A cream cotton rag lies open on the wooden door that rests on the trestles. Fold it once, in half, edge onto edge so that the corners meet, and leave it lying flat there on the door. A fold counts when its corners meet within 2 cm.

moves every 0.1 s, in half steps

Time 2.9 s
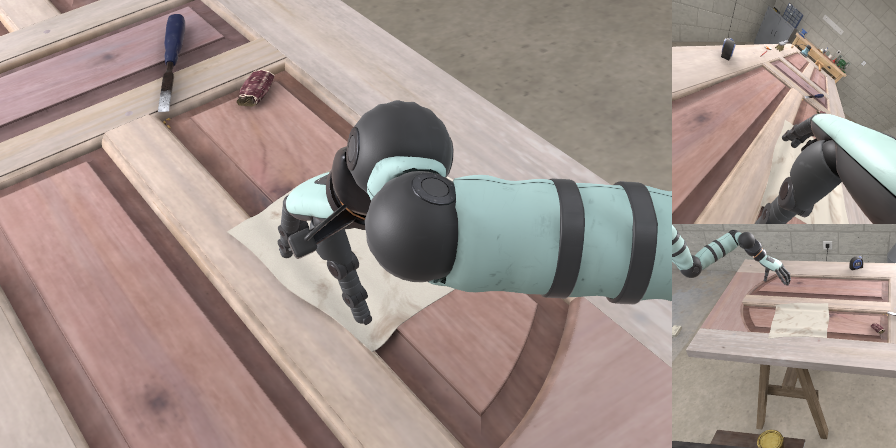C542 R484661411500600500446500584096t515488623i526605624m505606625r484606622l460602603e566620368

hold
R500494500
R500482500e500482500
R500472500e503468500
R500474500e503470500
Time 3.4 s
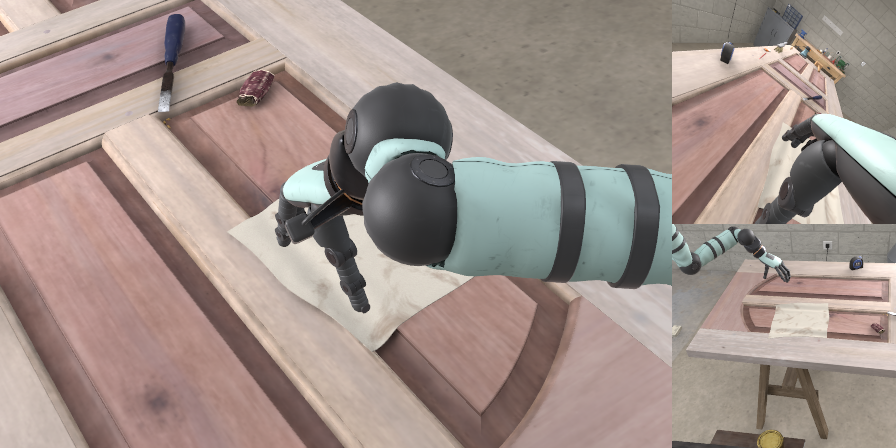C542 R484656411500600500446500584096t515488623i526605624m505606625r484606622l460602603e566616368

R500486500e500484500
R500496500
hold
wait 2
B502499500
B512497500
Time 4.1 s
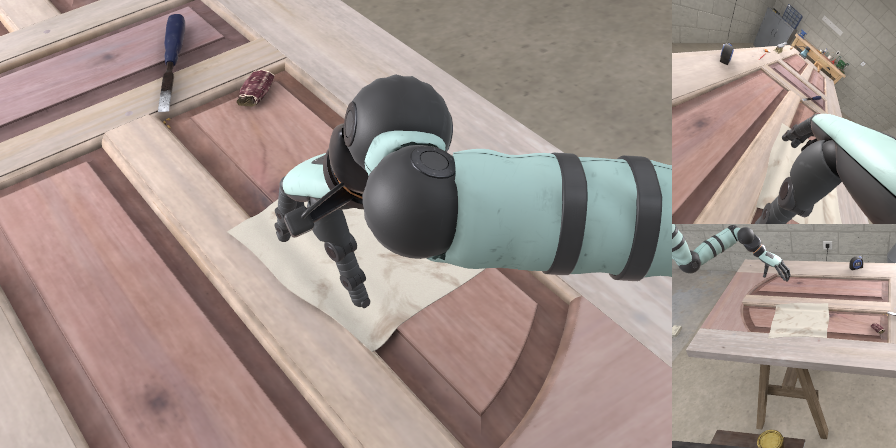C542 R484655411500600500446500584096t515488623i526605624m505606625r484606622l460602603e566614368

B526493500
B540489500
B549487500
B553486500
B551486500
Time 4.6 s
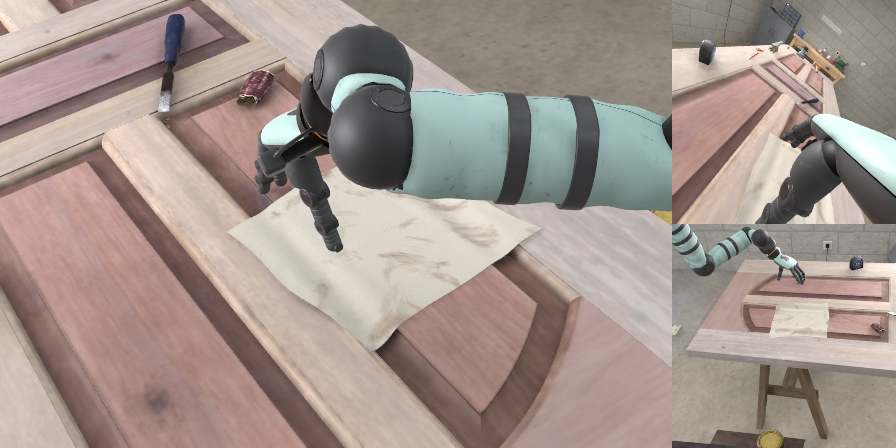C542 R477655432500600500446500584096t515488623i526605624m505606625r484606622l460602603e559614389

B543488500
B532491500
B517495500
hold
hold
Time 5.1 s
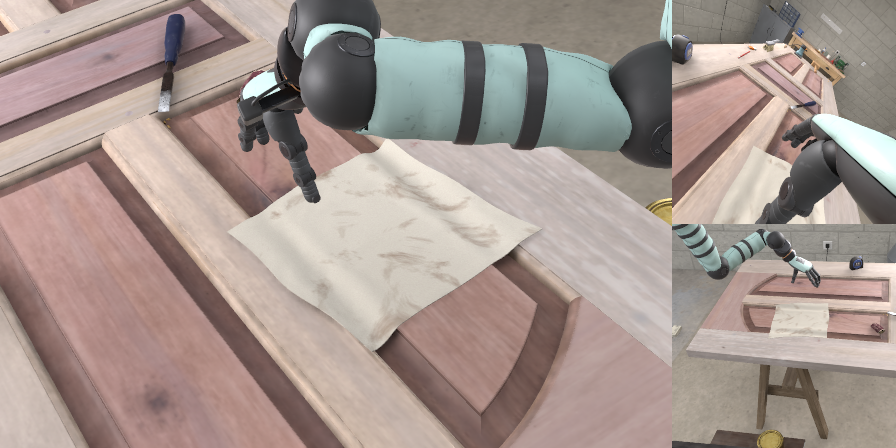C542 R473655447500600500446500584096t515488623i526605624m505606625r484606622l460602603e555614404

hold
hold
hold
R523504504500498500500t500502501i500499501m500498500r500498500l500499501
R547510510500494500500t500505501i500495501m500495500r500495500l501496502
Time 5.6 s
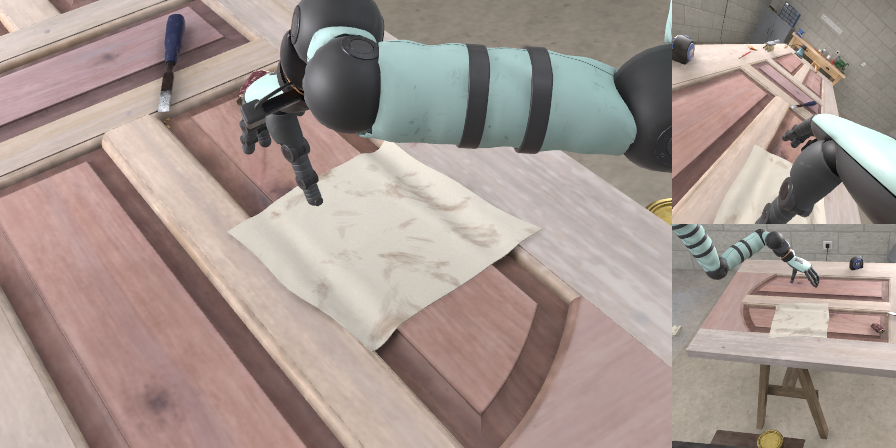C542 R474655447500600500445500584096t515488623i526605624m505606625r484606622l460602603e557615404

R572516515500490500500t500508501i499492501m500492500r501492500l501494503
R586518517500488500500t500510501i499491500m500490500r501490500l502493503
R593522518502488501500t500510500i499494499m500489500r501489500l501494503
R592524519502488501500t500511500m500489500r501489500l501494502
R591522518500488500500t500511500i500496499m500489500r501489500l501494502
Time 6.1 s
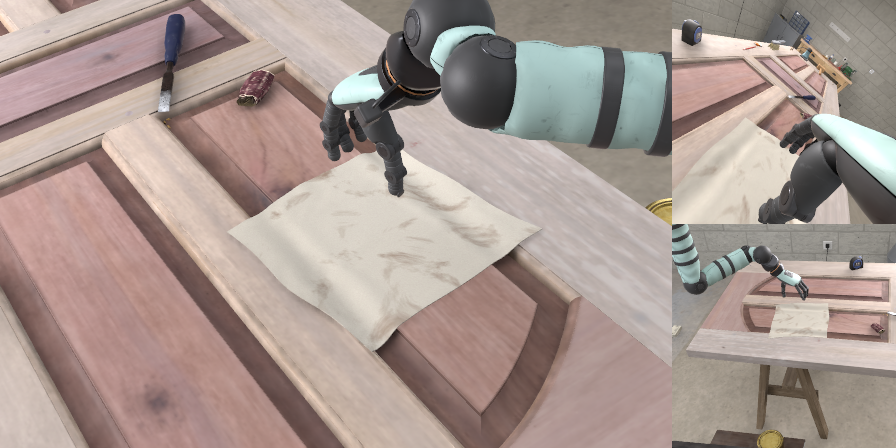C542 R497661452500600501437499577074t515503624i525592626m505591625r485591622l462593608e585619403

R586522517500490500500t500511500i499493500m500489500r501489500l502492502
R578522515500490503500t500511500i499491500m500489500r501489500l502491501
R573522513500490503500t500504500i499490500m500495500r500495500
R567522511502490501500t500503500i499491500m500495500r500496500l501495500
R560522510502490501500t500502500i500496500l501496500
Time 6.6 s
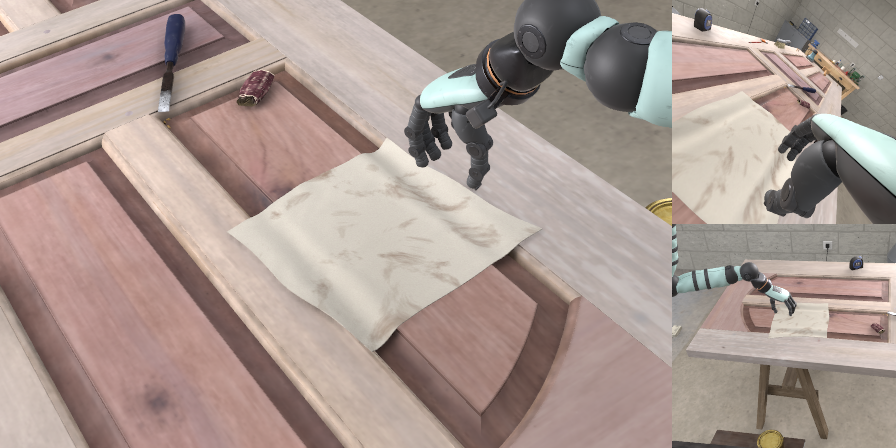C542 R519667456500600501430499571050t515514625i523580626m505579625r486578622l465581609e605615388

R556522509500492500500t500499500m500499500l501496500
R555522510500492500500t500509499i500495499m500497499
R555524510500492500500t500502500i500498500m500499500
R555526510500492500500t500507499i500495499m500497500
R550526509500492500500t500498500i500501500m500501500
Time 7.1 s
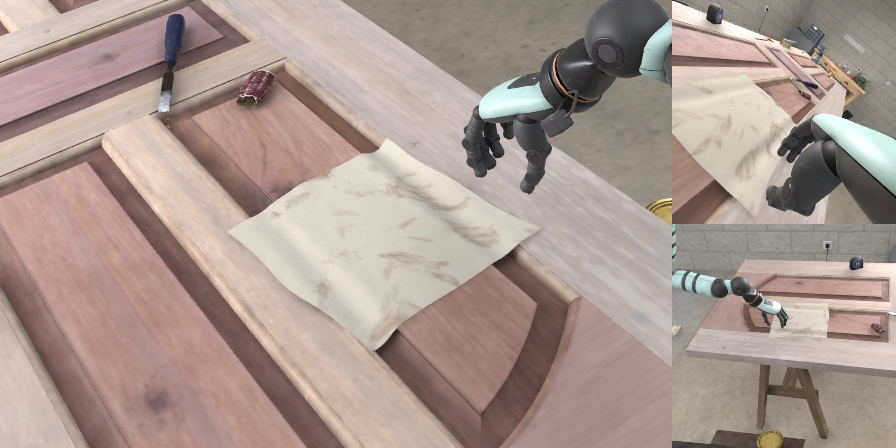C542 R534673459499600501425499566041t515520624i523575625m505575625r487577622l466577609e597613373

R542526510500492500500m500501500
R529518507
R511508502500498500500
hold
R500500500
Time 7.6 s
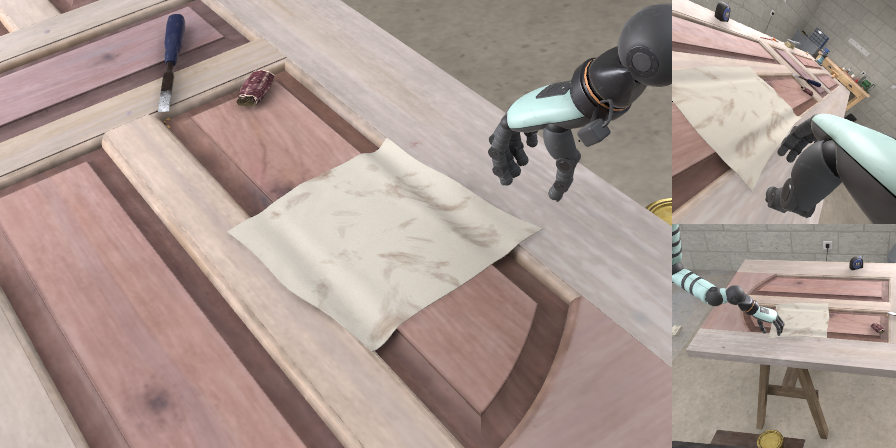C542 R540677460499600501422498563043t515518624i523576625m505576625r487577622l466577609e589613371

hold
R494510498
R484526488
R480536483
R483540486
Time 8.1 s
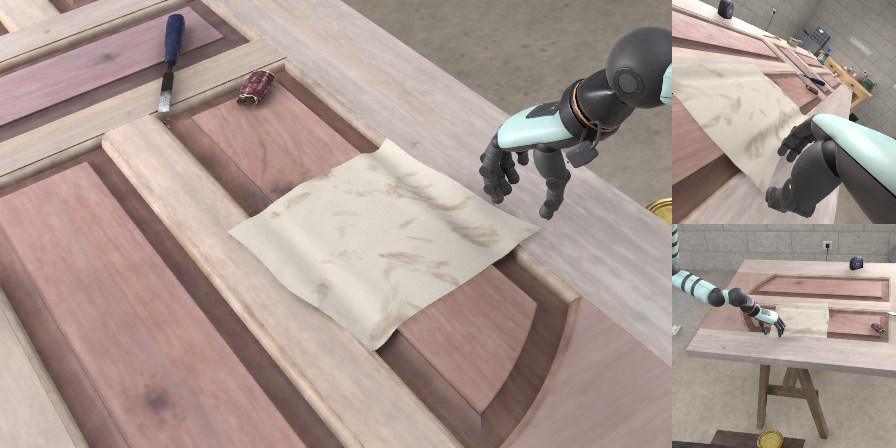C542 R537683458499600501422499563043t515518624i523576625m505576625r487577622l466577609e593613372

R488534492
R493526496
R498518499500500503500
R500510500
R501508498
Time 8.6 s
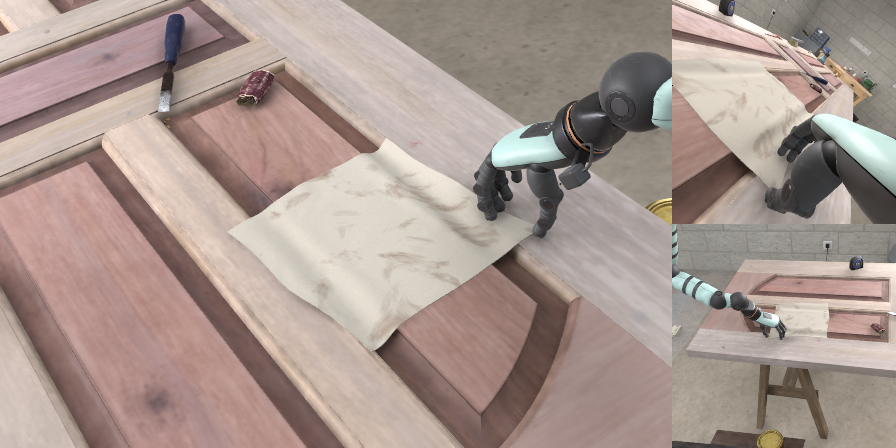C542 R536688457498600501422498563044t516517624i523576625m505576625r487577622l466577609e595613373

hold
R501508498500500500500
Rt499500501
hold
R500506497t499503500i500497500m500497500r500496500l501497500
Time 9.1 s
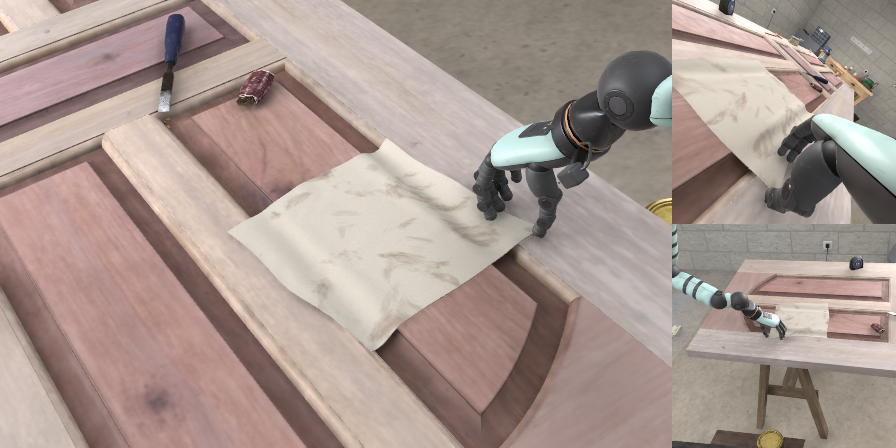C542 R536687457499600500422499563044t516517625i523576625m505576625r487577622l466577609e595613373

R497506500t499505500i500495500m500496500r500495500l501495500
R496506502503500500500m500496500r500495500
R495506506i500495500m500496500r500495500l501495500
R495506506i500495500m500496500r500495500l501495500
R493504508m500496500r500495500l501495500
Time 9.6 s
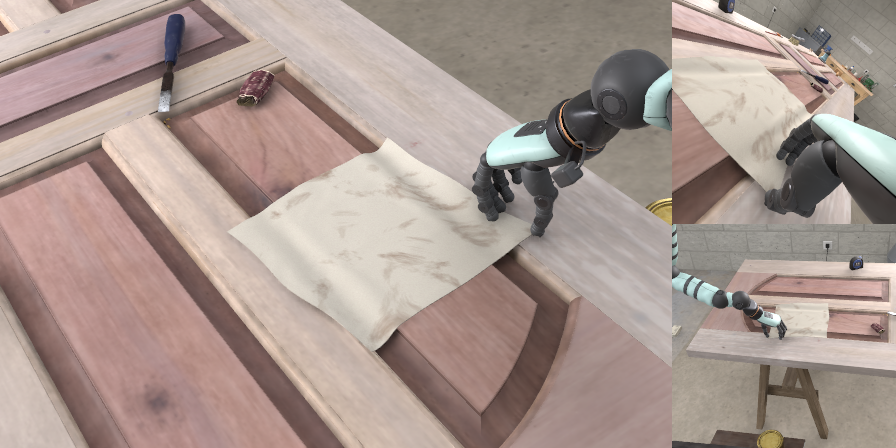C542 R535687458500600501422499563039t515515625i522568625m505569625r487569622l467569609e596614375

R492504506t500508499i500495500m500496500r500495500l501495500
R492504506i500495500m500496500r500495500l501495500
R493504505i500495500m500496500r500495500l501495500
R493504505t501507500i500495500m500496500r500495500l501495500
R493504505i500495500m500496500r500495500l501495500
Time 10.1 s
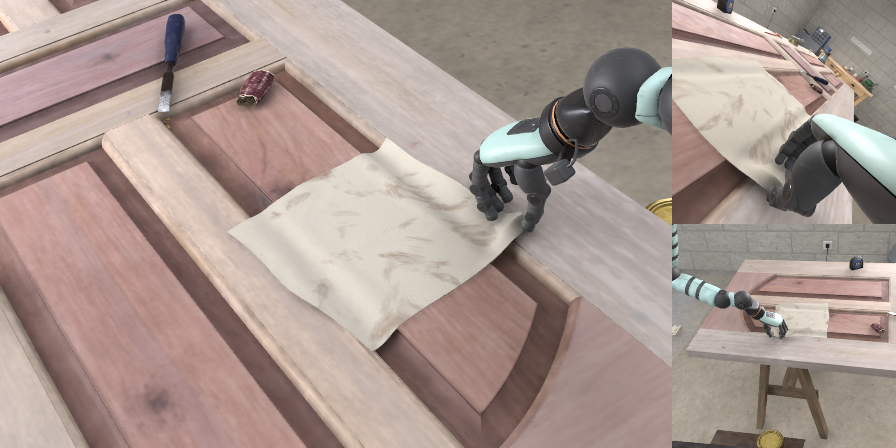C542 R533687459499600501422499563028t514519624i522561625m505563625r488561622l469562609e596614376

R493504505t501507500i500496500m500496500r500495500l501495500
R493506505t501508500i500495500m500496500r500494500l501495500
R493506505t501509499i500495500m500496500r500494500l501495500
R492504506t501510499i500495500m500496500r501494500l501495500
R492504506t501511499i500495500m500496500r501494500l501494500
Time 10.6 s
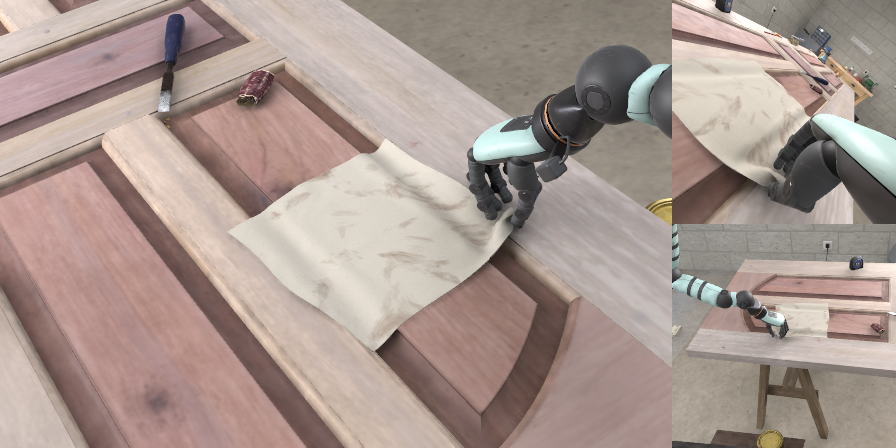C542 R531687461499600501422499563015t515525624i521554625m505557625r489553622l470554610e596615378

R495504506i500495500m500496501r501494500l501494500
R499504502t500507500i500495499m500496500l501495500
Rt500507500i500495499m500495500
Rt500507500m500495500
R500506500t500508500m500495500
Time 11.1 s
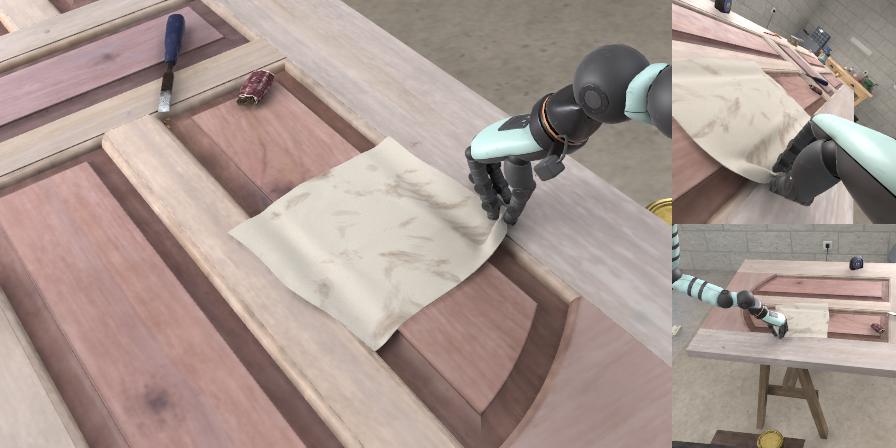C542 R531687461499600501422498563005t515530625i520548625m505550625r489548622l472548610e596615379

Rt500510499m500495500
Rt500511499
Rt500513499
R499502502
R499494502t501513498
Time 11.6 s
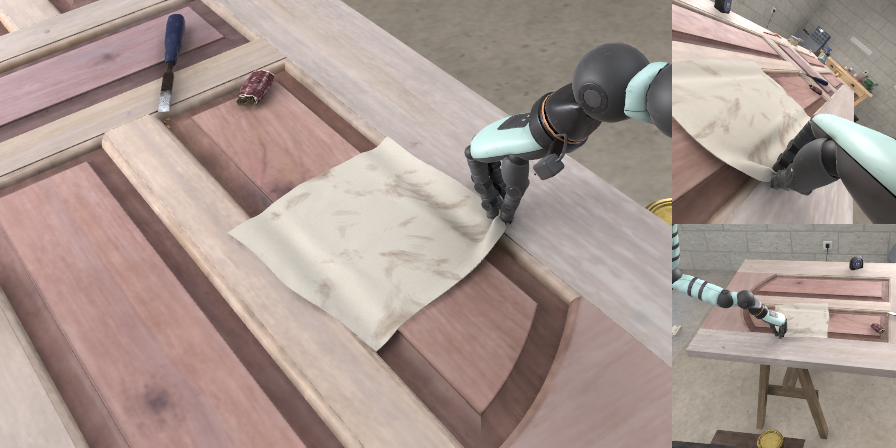C542 R531687461499600501422498563000t514535627i521549625m505548627r489548622l472548610e596615379

R497480503t502518495i500494498m500496498
R495464506500500500500t503531488i499486494m500492495
R488452516494500495500t505541479i498479490m500488493
R479446527489502488500t506542479
R467446540486502485500t506540479i498478489
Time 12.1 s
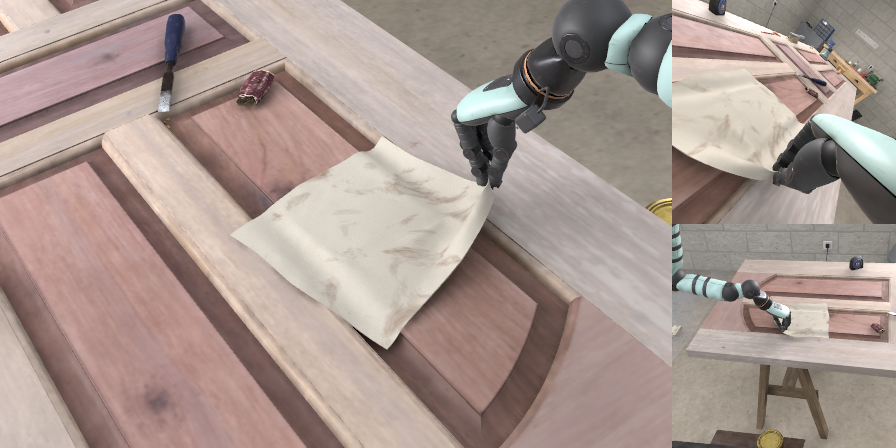C542 R527676465505600496423506564000t514539626i521550625m505549627r489547622l472548610e594616384

R461452548485502484500
R457462555485504484500
R458476554486504485500
R464488548488502487500
R467496540491502489500
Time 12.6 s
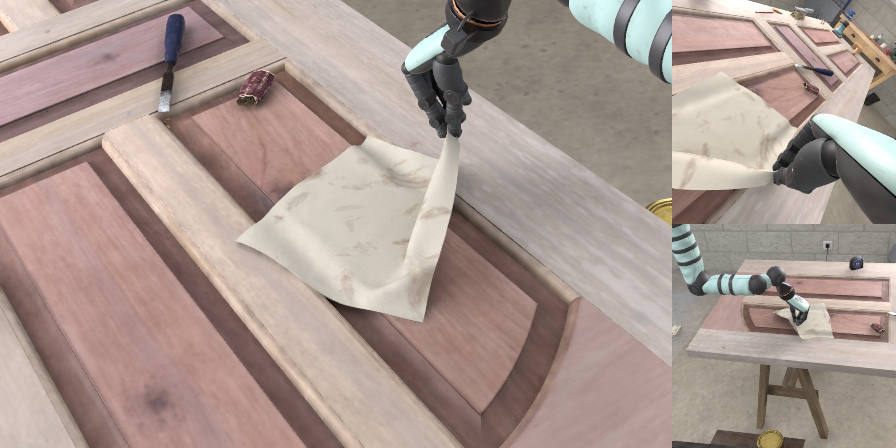C542 R517668479518597484427524564000t513539625i521550626m505549627r489547622l472548610e581618409

R479500524494502495500
R493502508497500497500
hold
hold
hold
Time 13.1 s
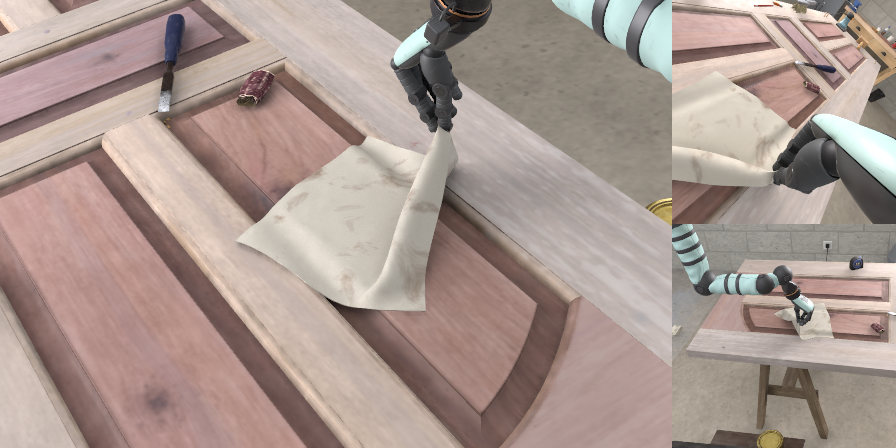C542 R516668480520596482428527564000t513539625i521550626m505549627r489547622l472548610e577618415

hold
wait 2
R489494512498498499500
R479490524497496495500
R465494543492494491500
R457508550489494488500
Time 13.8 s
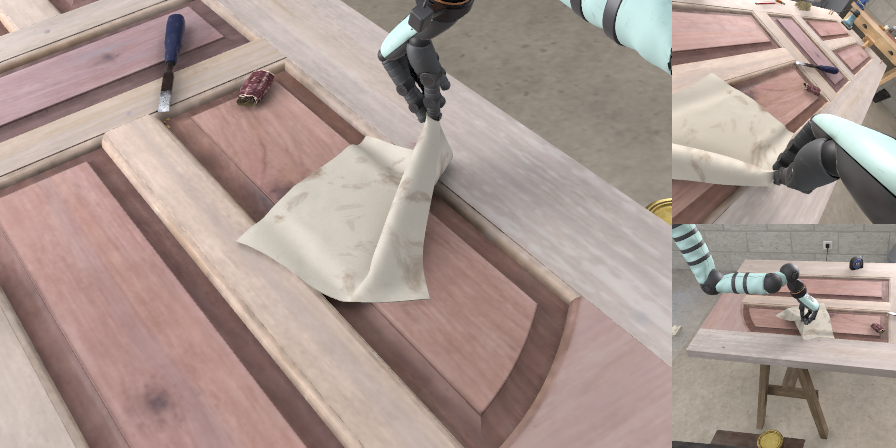C542 R512667485524595479427532561000t513539625i521550626m505550627r489547622l472548610e572615424

R453520557491494486500
R456536547491492486500
R463546542492490488500
R469554539492492488500
R476554527492492488500
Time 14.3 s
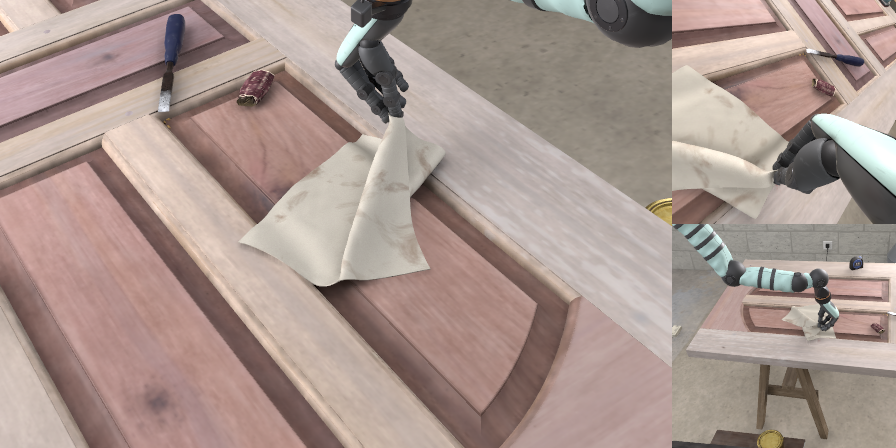C542 R501677498537589472428546552000t513540625i521550626m505550627r489547622l472548610e556606440

R483548517495494490500
R489540509498496493500
R495528503498496496500
R499514502
hold
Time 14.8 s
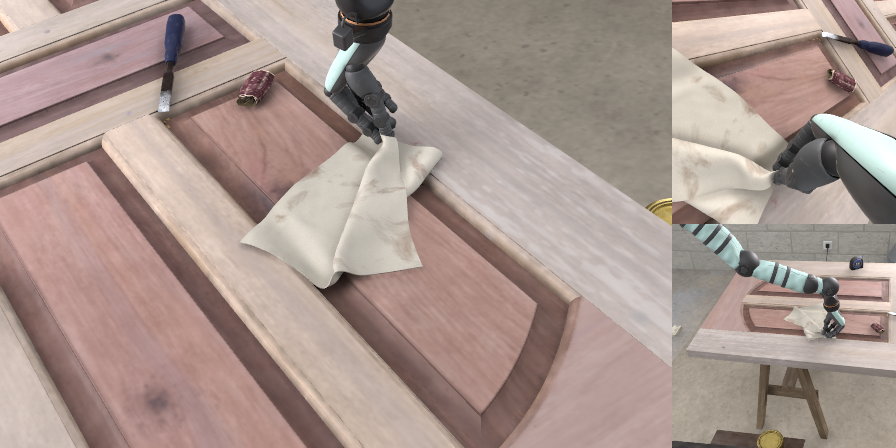C542 R498686501544585471429552547000t513540625i521550626m505550627r489547622l472548610e548599448

hold
hold
R499498502i498478489
R499496502t505529486i499485493m500493495r500503500l499504500
R497494503t503509495i500500499m500506499r499506499l498510500
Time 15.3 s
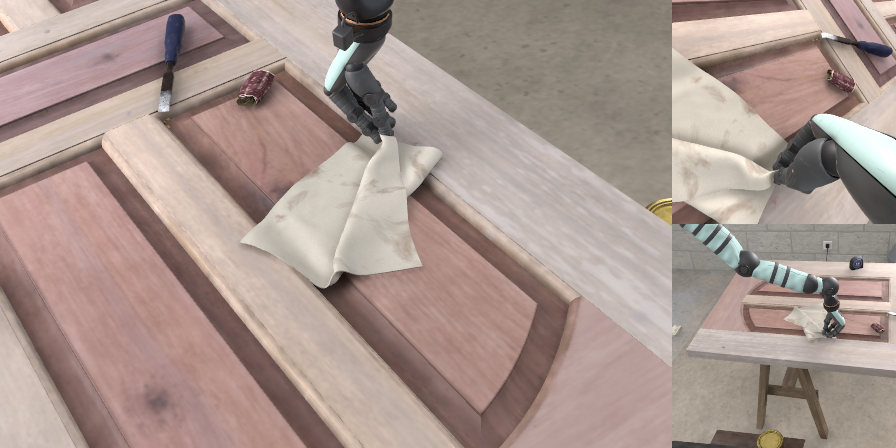C542 R498686501543585471429552547000t513540625i521551626m505551627r489549622l471550610e548599447

R497494503t502492499i501512500m500509498r498519502l496517501
R495492503t502488499i501514499m500510498r499514500l498511500
R493492505t502486501i501514499m500513499r499510500l499505499
R489494506t500492501i501507500m500507501l499503499
R488492508t500499501i500500501m500503501l500502500
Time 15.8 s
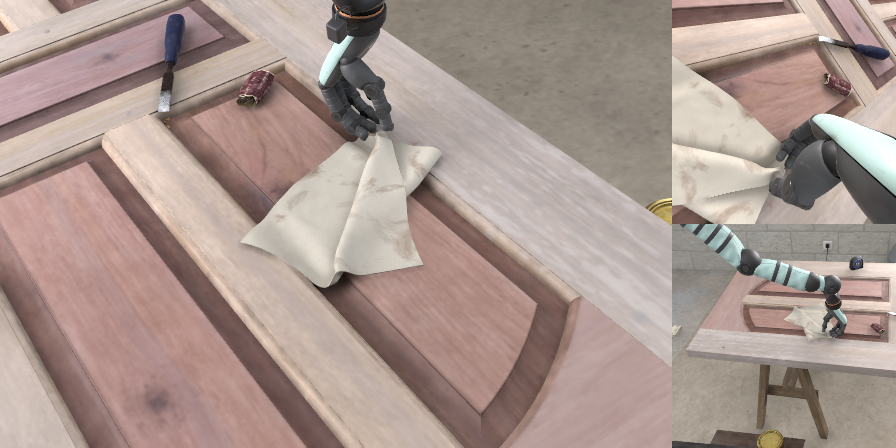C542 R496684502544585471429552547023t515528624i522567625m505565625r488564622l468564609e546597449

R485478505t500498500i500501500m500502500r500503500l499505500
R487464499t500495500i500504500m500505500r499507500l499507500
R490460481500494506500t500491500i501509500m500509500r499510500l498509500
R500462460502486513500t500491500i501509500m500510500r499510500l498509500
R512472444505482515500
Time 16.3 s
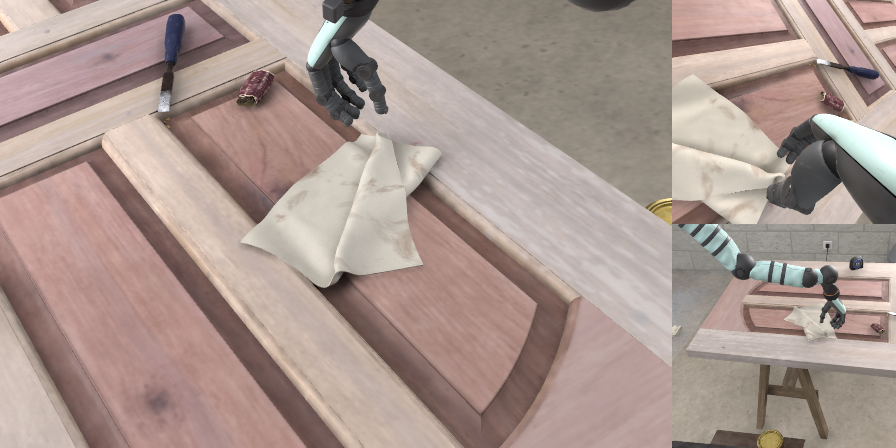C542 R494674497540588476423547543040t515520625i523574625m505575625r487575622l466575609e550602445

R514480438505482518500
R515488431506480521500t500498500m500501500
R518492425506478524500l500501500
R519498418504476522500
R517502419504476522500
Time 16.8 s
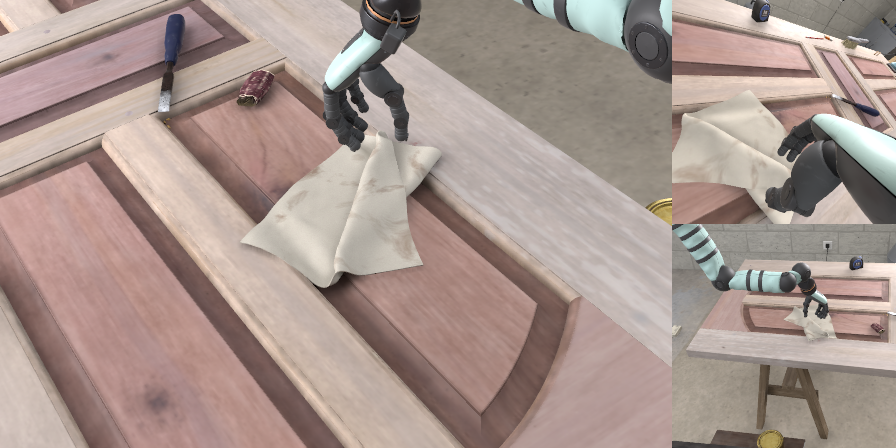C542 R498671478525596489408527528044t515517625i523576625m505577625r487577622l466577609e565612430

R516504421505478525500
R519508421505478525500
R519510424504476522500
R516510427506478521500
R515512431505480518500
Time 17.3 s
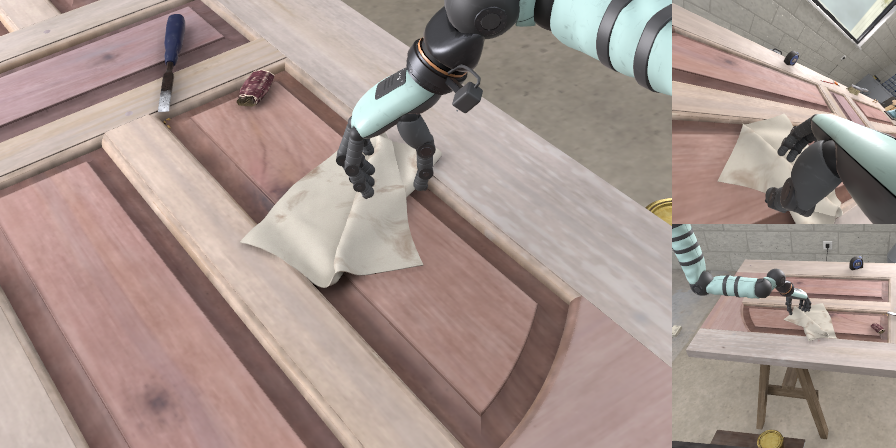C542 R502674457505600498400505508044t515517625i523576625m505577625r487577622l466577609e579618411

R514514435504484517500
R511514448504490511500
R508514454
R504510469
R502506486
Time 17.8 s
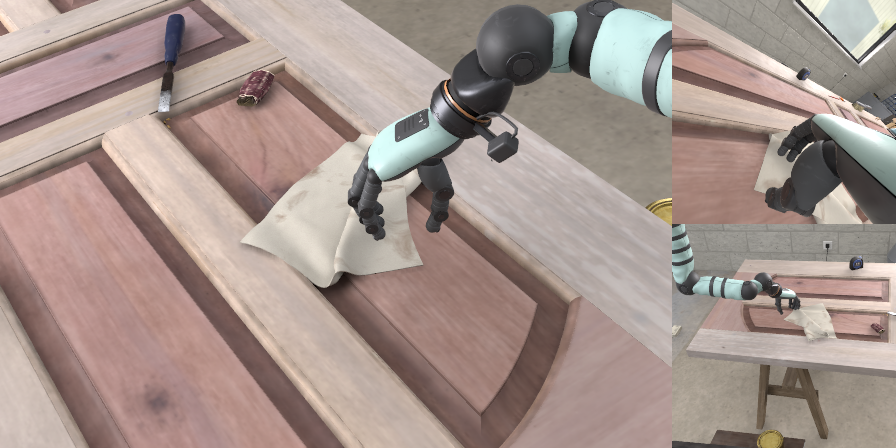C542 R504677445499600500400499502044t515517625i523576625m505577625r487577622l466577609e587618398

hold
hold
R496518499499500502500
R493534496
R493540496
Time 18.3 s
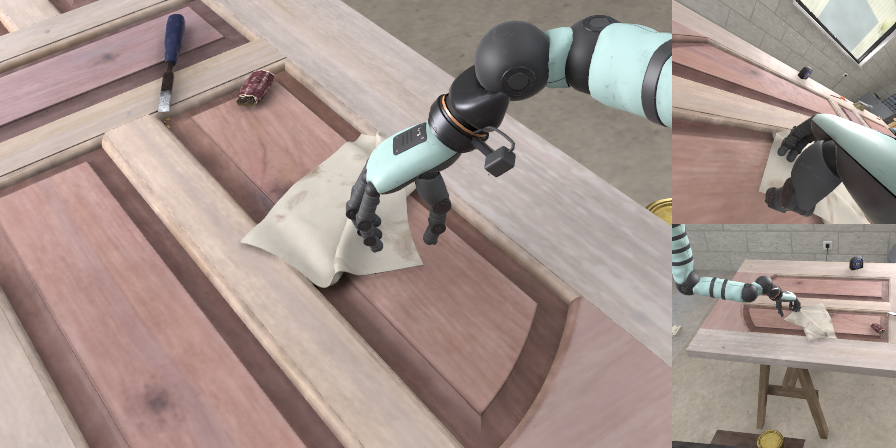C542 R503682445498600500400498502044t515517625i523576625m505577625r487577622l466577609e588618398

R494538498
R496530499
R498522499
R500512500
R500508500
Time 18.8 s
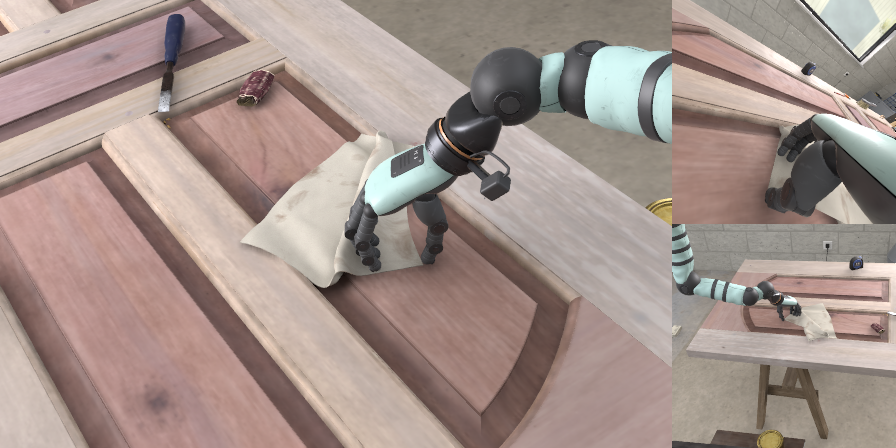C542 R502688445498600500400498502045t516517625i523576625m505577625r487577622l466577609e588618399

hold
Rt499501500
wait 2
Rt499504500i500497500m500497500r500496500l501496500
R498504499500500503500t499505500i500496500m500495500r500495500l501495500
R494504500i500496500r500495500l501495500
R492506501t500506500i500496500m500495500r500495500l501495500
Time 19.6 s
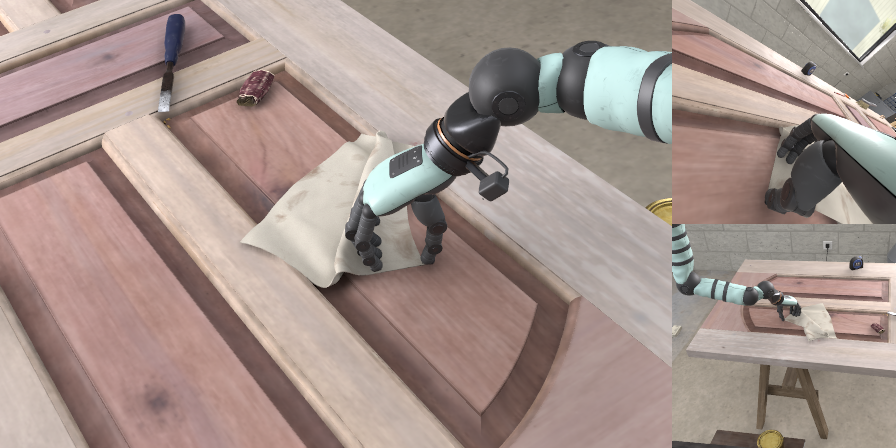C542 R501688444498600500400498502042t515516625i523572625m505572625r487572622l467573609e587619399

R490504499i500496500m500495500r500495500l501495500
R491504498i500496500m500495500r500495500l501495500
R490504499t500507499i500496500m500495500r500495500l501495500
R492504501t501508499i500496500m500495500r500495500l501495500
R492504501i500496500m500495500r500494500l501495500
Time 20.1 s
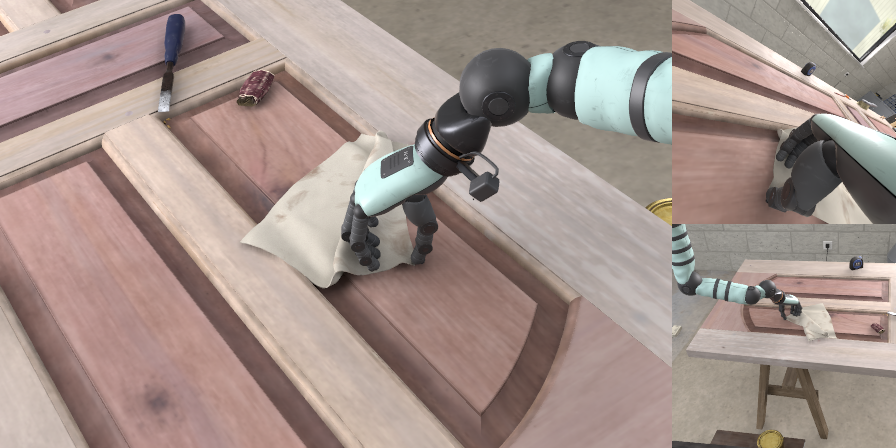C542 R499688445498600500400498502032t515518624i522566625m505565625r488565622l468565609e587619400

R493504499t500507500i500496500m500495500r501494500l501495500
R491504498i500496500m500495500r501494500l501495500
R491504498t500506500i500496500m500495500r501494500l501495500
R490506499t501508500i500496500m500495500r501494500l501495500
R492506501t501509499i500496500m500495500r501494500l501495500
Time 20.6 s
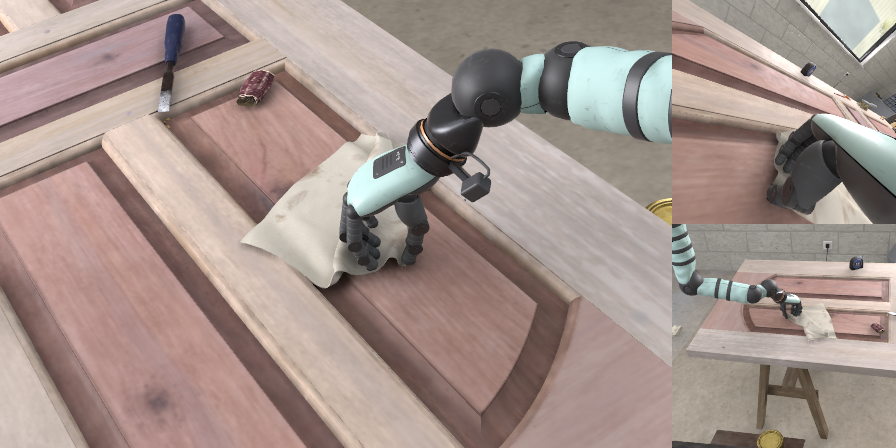C542 R497688445498600500400498502024t514520625i522560625m505558625r488556622l470557609e586619401

R493504499t501510499i500496500m500495500r501494500l501495500
R491504498t501511499i500496500m500495500r501494500l501495500
R493504499t500509500i500495500m500495500r500495499l501495500
Rt500508500i500496500m500495500l501495500
Rt500508500i500495500m500495500
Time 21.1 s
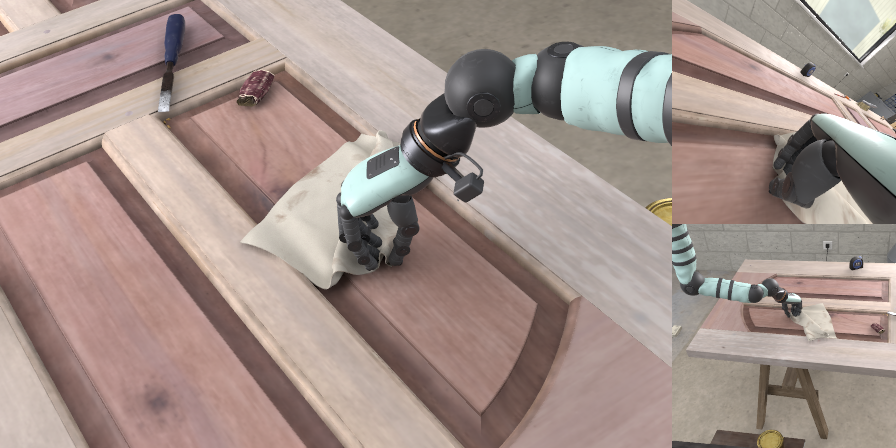C542 R495688445498600500400498502009t515528625i521554625m505550626r489548621l471550610e585619402

Rt500510499i500495500r500499500
Rt500511499i500495499
Rt500511499i500496499
Rt501511499i500497499
Rt501512498
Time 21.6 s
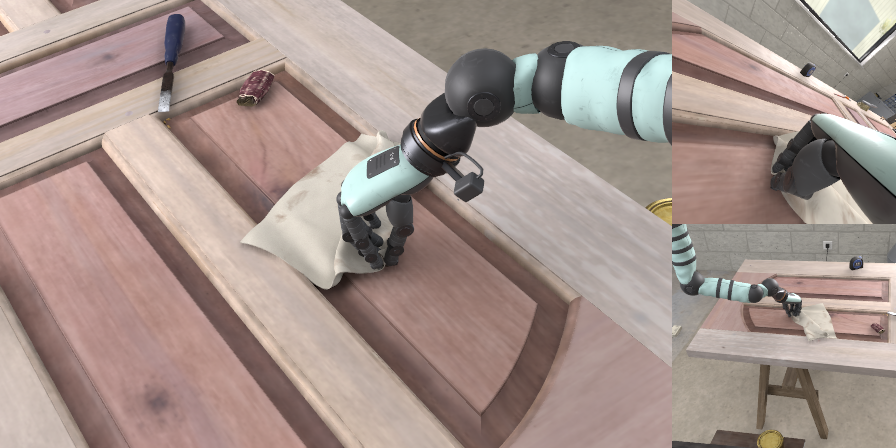C542 R495687445498600500400498502000t514533626i521549625m505548626r489547621l472548610e585619402

R498502499t501513498
R498494499t501517495i500496498m500496498
R494480500t503529489i499488495m500492496
R492466503498502499500t505540480i498481491m500488493
R486458507498508493500t506540479i498479490m500487492
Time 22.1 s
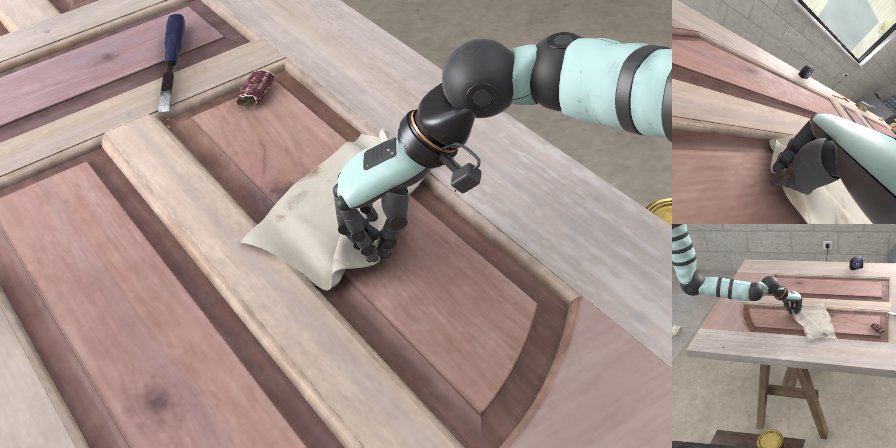C542 R494683445498600499400498502000t514538626i521550625m505550627r489547621l472548610e585619402

R478454507495514488500
R465454509493518483500
R451454516494522479500
R449464516493522478500
R449478516493520481500
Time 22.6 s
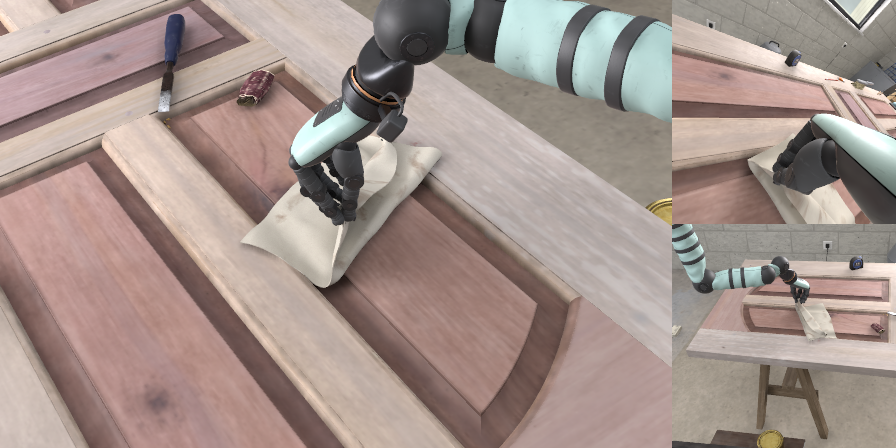C542 R485672448514599493403515519000t514539625i521549625m505550627r489547621l472548610e574618411

R454488516493516483500t506538480
R460494513496514486500m500486493
R474498509498510490500
R489502501
R499500502
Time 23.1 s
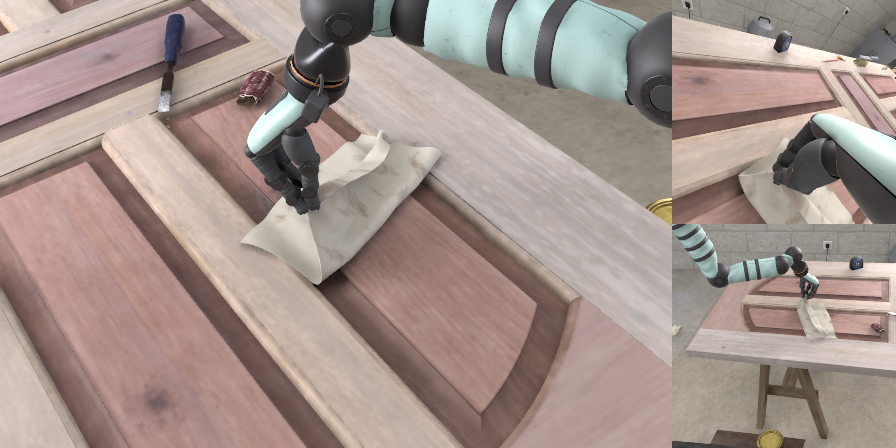C542 R476670450524596487408526529000t514539625i521549625m505550627r489547621l472548610e562615418

hold
hold
hold
hold
R486504504500504494500
R471510509498510487500
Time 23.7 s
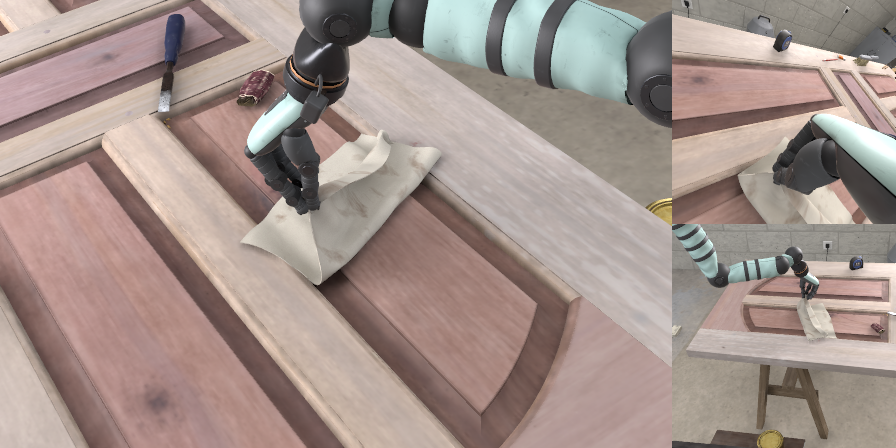C542 R476671451525596487409528530000t514539625i521549625m505550627r489547621l472548610e561614418

R456516514495516485500
R456528517493520481500
R460538515494520479500
R465544512496520480500
R476546509496518483500
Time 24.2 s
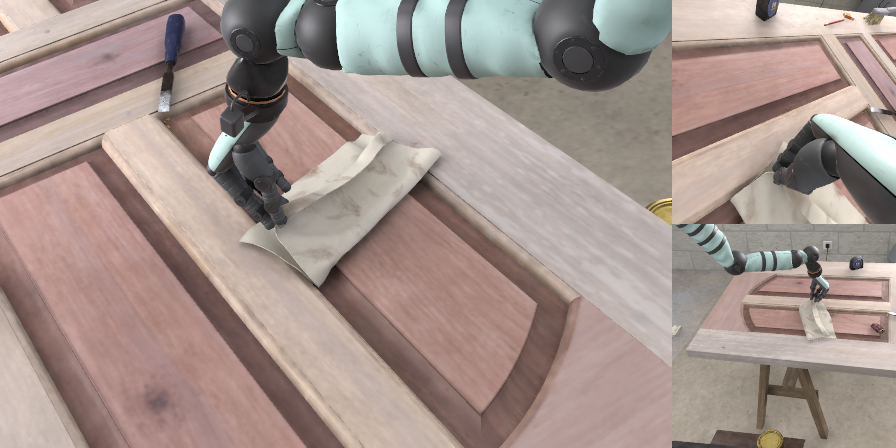C542 R465679454539589476422546543000t514540625i521549625m505550627r489547621l472548610e542606424

R486540507496514486500
R495530506498512490500
R497520503500508494500i498481491m500487493
Rt505527487i499488494m500493495r500504501l499504500
R497500500t502506496i500505500m500505497r499511501l498509501
